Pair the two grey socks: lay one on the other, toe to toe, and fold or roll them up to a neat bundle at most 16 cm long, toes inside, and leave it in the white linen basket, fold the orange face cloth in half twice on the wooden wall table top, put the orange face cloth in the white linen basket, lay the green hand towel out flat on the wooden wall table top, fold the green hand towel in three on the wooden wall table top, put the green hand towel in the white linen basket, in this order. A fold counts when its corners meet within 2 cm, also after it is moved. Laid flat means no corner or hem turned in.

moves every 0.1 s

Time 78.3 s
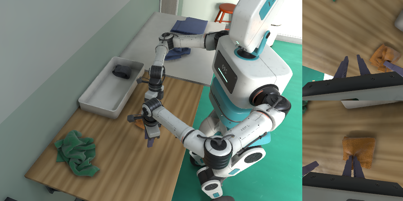C545 R508738457495597475546525585007e527675546 L502732415497599510467490594035e555658352

R503488507489499502500 L503508527503472494500
R504489510488498503500 L503509530503472494500
R505488511488497504500 L503510533503472494500
R506489511488497504500 L504511534503472493500
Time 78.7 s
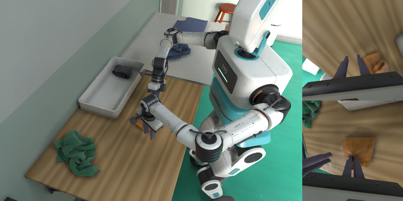C545 R509733462492590458542542581007e535675561 L504737429502599514430492570035e550661360

R505490511488497503500 L504511533502473493500e491505520
R505490511489498503500 L503511532502475493500
R504492509491498503500 L503509526501479495500
R503494507493498502500 L502507519501484496500
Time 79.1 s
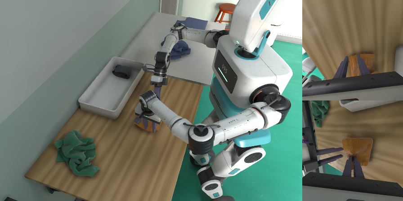C545 R511729466490582444537555575007e546674573 L505741441506598518409498541035e546664369

R502496503496499501500 L501503510501492498500
hold
L500500500500500500500
hold
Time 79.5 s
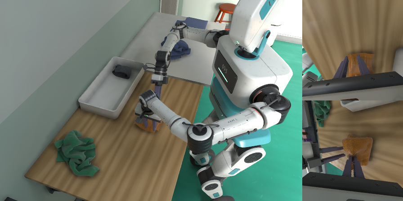C545 R512728467490581442536557574007e548673575 L505742443507598519407499537035e545665371

hold
R500500501498500501500 L499510502
R500500500496500502500 L499519504
R499500500494500502500 L499522506
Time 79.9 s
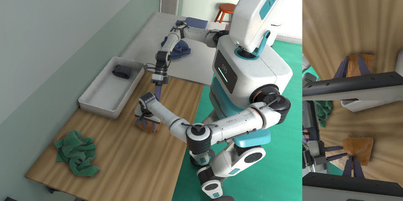C545 R512728467489579439535560571007e549673576 L505747444507598519407499537035e545667373

R499500500495500501500 L497520505500500500494
R500500500497501501500 L497513504
L497506502500500501490
L497506501500500501490
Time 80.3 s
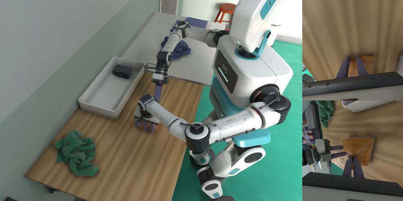C545 R512728467487576436535564569007e552673578 L503750446507598518407499537023e545669375

L496505501500500500490
L493506502501500500490
L492506503501500501492
L494506502500500501493
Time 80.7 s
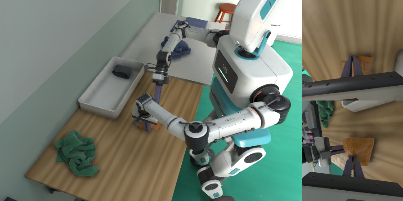C545 R512728467487576436535563569007e552673578 L501750447507598519407499537006e544670377

L497505501
hold
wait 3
L499505500500500500490
R499501500
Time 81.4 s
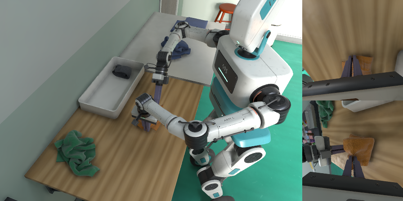C545 R512728467487576436535563569007e552673578 L501750447507598519407499538006e544670378

hold
hold
L500505499
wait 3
L501498500500499500500
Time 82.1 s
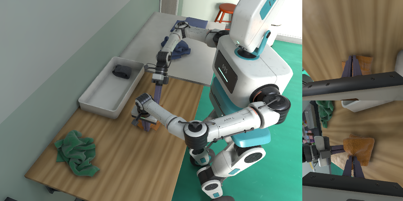C545 R512728467487576436535563569007e552673578 L501750447507598519407499537004e544670378

L502491500500497500500
L507491503499494499500
L511495504499491498500
L511501504499491498500
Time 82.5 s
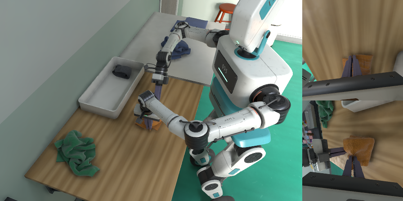C545 R512728467487576436535563569007e552673578 L504747448506598518404501528004e544668377

L509504503500492498500
L506504502
hold
hold
hold
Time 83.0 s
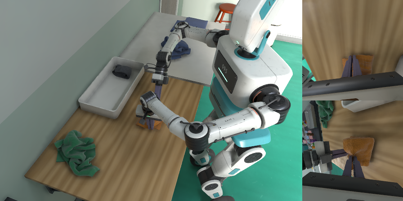C545 R511728467487576436535563569007e552673578 L506748449507598519403502523004e544669376

L502504504500497500500
L504507507499494499514
L505506505
L506504500500499500526
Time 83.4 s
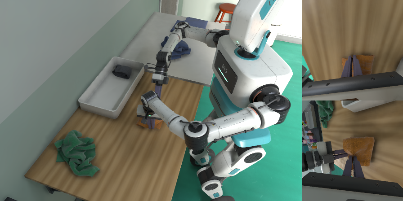C545 R512728467487576436535563569007e552673578 L507750451507598519402503518015e544669377

L507503498
L506503497500500500512
L507504498
L507504498
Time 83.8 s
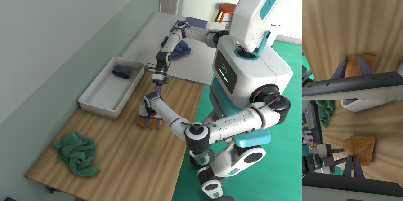C545 R512728467487576436535563569007e552673578 L509750451505598519402502517042e545669375

L507503498
L505502497
L504497496
L504490494499500499500
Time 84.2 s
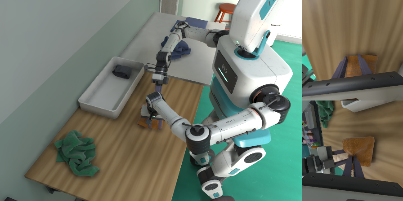C545 R511728467487576436535563569007e552673578 L512749450506598519402502517042e545669373

L500484490
L496482486
L494485486
L495487488
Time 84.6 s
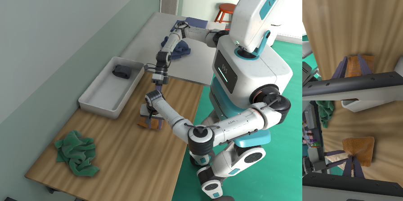C545 R511728467487576436535563569007e552673578 L511742445506598519402503517042e546665369

L498493493
hold
L500500500
hold
L500500500500499500500
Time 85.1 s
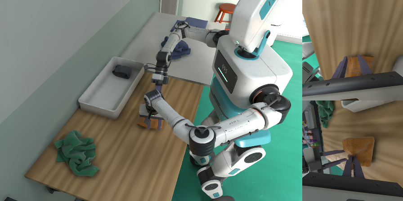C545 R511728467487576436535563569007e552673578 L510740443506598519402503517042e547664368

R501499504 L501502503498495500500
R503498508 L503504505495491500503
R504498510499499500500 L505504507493488500500
R504498511 L505504508493486501504
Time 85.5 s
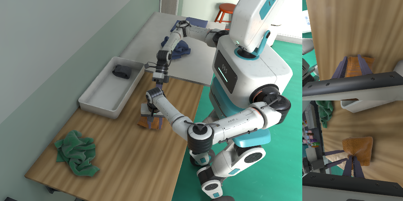C545 R512728470488576436535564569007e554672580 L511742445505599513400504505042e545663371

R504497511499500500500 L504504508493485501500
R504497511 L504506508493486501500
R504498511499500500500 L504510508493487502500
R504499509 L504515506494489502500
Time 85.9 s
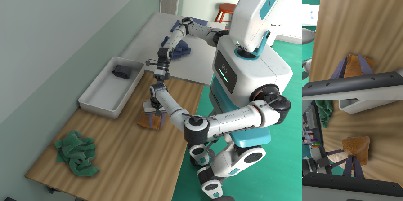C545 R514726475488575435535564568007e559669584 L513745448501600503401501483046e542663379

R502499506 L503518503497493501500
L501519501499497500493
L501512501e500503502
L503505501500501500490
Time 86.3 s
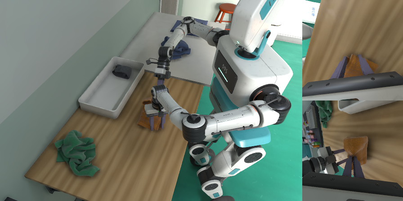C545 R515726476488575435535564568007e561668585 L514750449500600500403500476046e542665382

L505506501500501500490
L507506501500500499490
L507506501500500499490
L508505501500501499490
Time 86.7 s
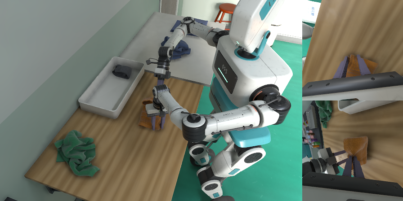C545 R515726476488575435535564568007e561669585 L515750450499600500403499476036e542664382

L507506500500501499490
L504504499500500499496
L504495499
L502484499
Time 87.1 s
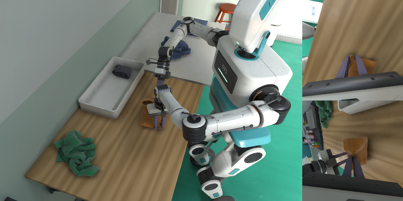C545 R515726476488575435535564568007e561669585 L517750450500600500403500476026e542664381

L500476500
L500475500
L500484500
hold
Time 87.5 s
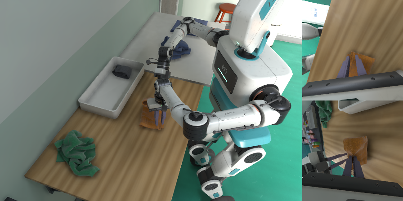C545 R515726476488575435535565568007e561669585 L517740450500600500403500476022e542659380

hold
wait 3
R501500500
hold
hold
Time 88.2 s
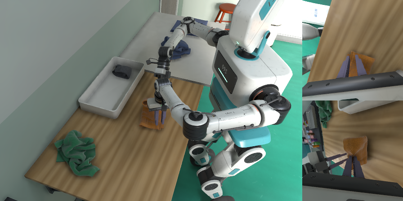C545 R515726476488575435535564568007e561669585 L517740450500600500403500477022e542659380

hold
R502501506 L505503500500506500493
R504502513 L510506501500512500486
R505502516499500501500 L513508501500515500500
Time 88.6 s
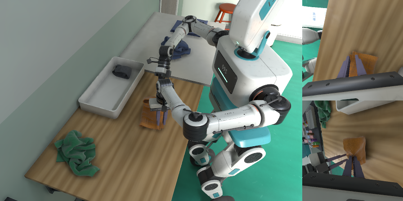C545 R516727480487575435535565568007e563667586 L520742450500600500401500488010e542660380

R505503517 L513509501500515500479
R507506521 L512513501500513500500
R508510524 L509517501500510500500
R507514525 L505518500500506500500
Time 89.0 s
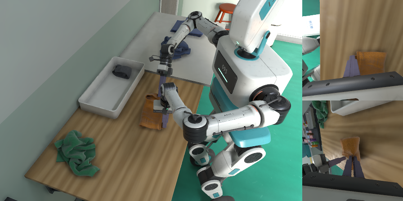C545 R519730490487575435534565568007e572662590 L524748451500600500400500506000e542662380

R506516524 L502515500
R506517522 L500509500
R506518521 L500505500
R505518520
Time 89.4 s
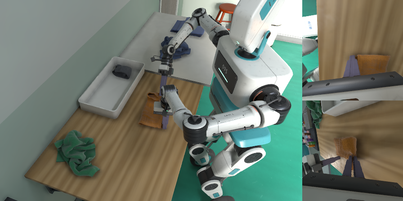C545 R521738500487574435534565567007e578658593 L524750451499600500400499507000e542664380

R505517519
R504513517
R504509516
R503507516
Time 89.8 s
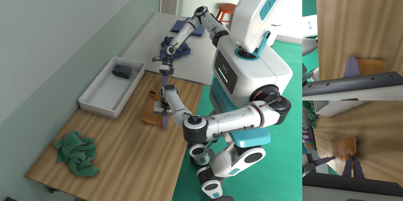C545 R523743507487574434534565567007e581656593 L524750451499600501400499507000e542664380

R503506515
R502503509
R500501504
hold
hold
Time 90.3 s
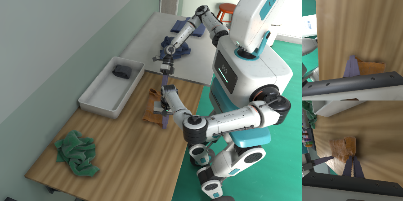C545 R524744510487574434534566567007e583654594 L524750451499600501400499508000e542664380

R500502501506500498500
R500503500511500497500
R499504500514500496500
R498504500516500496500
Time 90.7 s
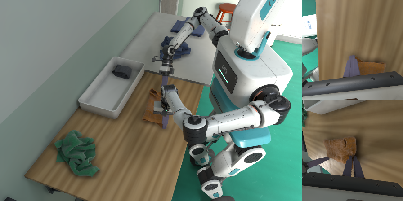C545 R524746509491584446536553577007e580657593 L524750451499600501400499508000e542664380

R497504500516501497500
R497504500516501497500
R498504499515500497500
R498503500512500497512e479512492
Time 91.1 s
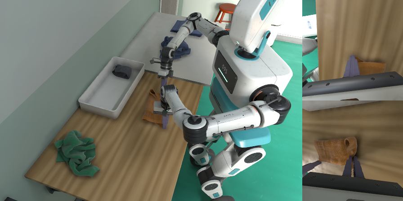C545 R523747508494594466538533586007e572664590 L524750451499600501400499508000e542664380

R499502500507500498500
hold
R500502501501500500500
R501501501501500500507
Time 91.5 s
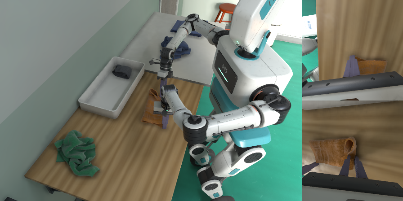C545 R523747509495595471539529588026e568665589 L524750451499600501400499507000e542664380

R503500508504500499500
R504499517506500498504
R504496522506500497500 L501502498
R504493522505500498500 L501497498499500499500
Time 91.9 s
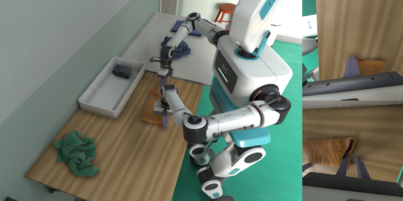C545 R525746516498598478539521590030e570664590 L524750451500600501400499507000e542664380

R502485517 L500487498499504499500
R498477510501500500503 L500478499499508500510
R493478500501500498500 L499477500500512500508
R489483490502499497507 L498480500500515500520
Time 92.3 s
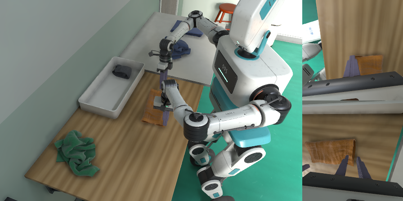C545 R523738519499598481540518590040e572661591 L524742451500600500402500522000e542660379

R488490485503499496500 L495486500500517500500
R490495483504500496507 L495491500500517500532
R490497483505500496500 L495493500500517500500
R489498483505500495507 L495493501500517500527
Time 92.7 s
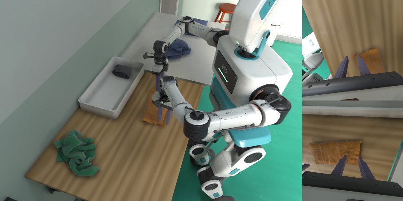C545 R519735512506599487540509591054e559668584 L522737451500600500412500547044e542657379

R489499483505499495500 L495494501500516500500
R490499483505499495506 L495494500500516500511
R491498485504500496500 L495494500500515500500
R492498487503500497500e480501482 L496495500500513500500
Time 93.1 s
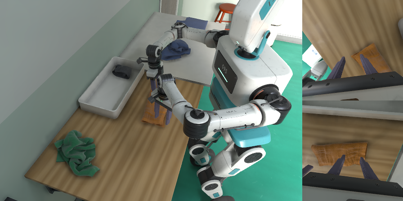C545 R514734505513599494540500592060e546672574 L520735451500600500425500566060e542656380

R495499492502500498500 L498497500500508500500
hold
hold
hold
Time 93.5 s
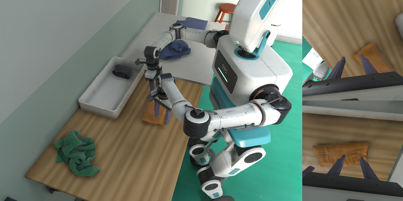C545 R514734503514599495540499592060e543672570 L520734451500600500428500570060e542655380

R498501500500499500500 L501501505500506501500
R496502500499497499500 L502502509500514503500
R494503500499495498500 L504503514500521504500
R493504499499495497500 L504503518500526505500
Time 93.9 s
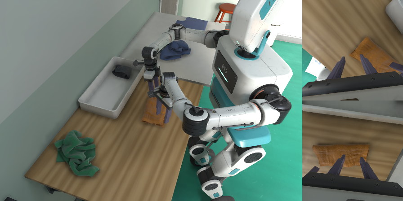C545 R512735503517598495534499594060e542672569 L521735456495600501447497585060e541655382

R492504498499495497500 L504504520500529506500
R491504497498494498500 L504504523499530507500
R491504493498494497500 L504504530498529508500
R491504490498495496503 L503504536498528509500
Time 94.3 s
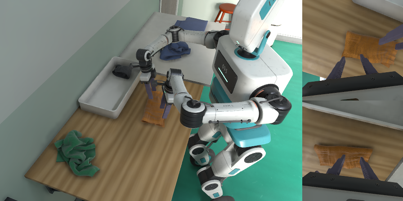C545 R508737501522597494526500596060e539674565 L522737467485599503491496599060e540655390

R492505484499495496500 L501505543498524510500
R493506481499496496500 L500505548498520510500
R495505483499497497500 L500504541499514509500
R497503487499498498500 L500503530500509507500
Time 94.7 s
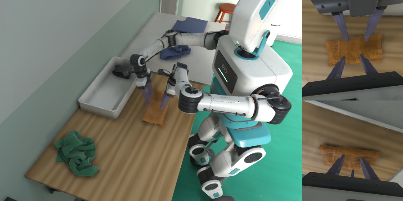C545 R505739493528596494521500598063e533676557 L522739486473596505518500598060e540655408

R498501493 L500501516500505503500
R499500498 L500501505
R500500500
hold
hold
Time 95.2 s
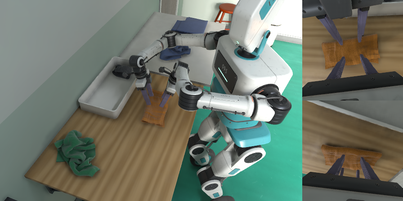C545 R505739492529596494520500598063e532676555 L522739488471596506521500598060e541656412

hold
R500508499 L500507499
R500515499 L500514498
R500518498 L500518497
